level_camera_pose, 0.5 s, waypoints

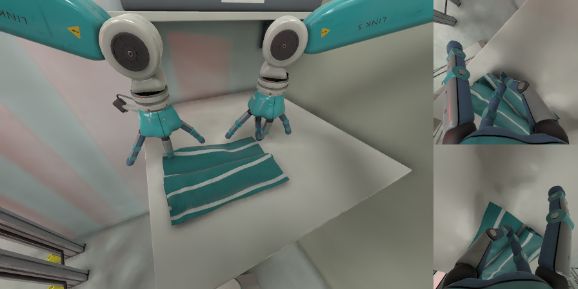R 116 250 317, 0 100 4, 10 4 -99, 0, tips 0 1 123, 85 0 117, 0 6 126, -85 0 117. L -114 247 249, -1 100 5, -43 -5 90, 0, tips 0 6 125, 86 0 117, 0 -7 125, -84 0 118. Base. Head -6 42. Camera 296, 0 67 74, 100 0 0
R529562329500600504510504401000t500500500i500500500m500500500r500500500 L471562312499600505457495590000t500500500i500500500m500500500r500500500 B500500500 E500500

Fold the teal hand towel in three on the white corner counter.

R529560328500600505510505401000t500496500i507500495m500497497r492500494 L472559311499600506457494590000t500469475i494500504m500539462r508500504
